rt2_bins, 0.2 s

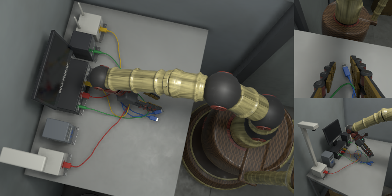R 449 52 92, -68 -7 -73, -27 95 16, 34. Camera 393 317 1491, 6 -19 -98, -94 -33 0

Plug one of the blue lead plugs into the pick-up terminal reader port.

0 120 133 119 129 129 155 189
